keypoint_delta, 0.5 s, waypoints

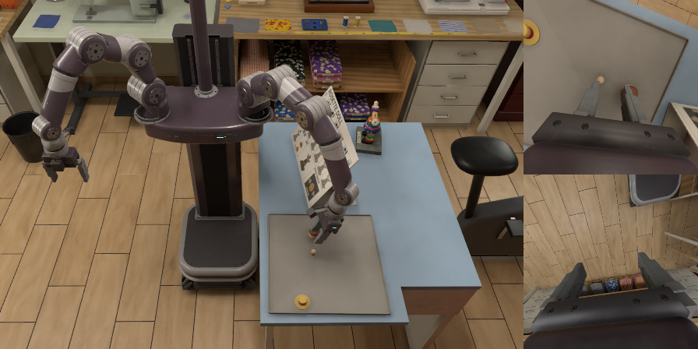R -626 1126 975, 0 100 0, 100 0 1, 94. L 211 1285 860, -31 95 -6, -15 2 99, 41. Base. Camera 1374, 1 75 66, 100 -1 0

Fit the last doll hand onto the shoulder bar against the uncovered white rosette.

R500500500 L489528474496499499501501500 B500500500
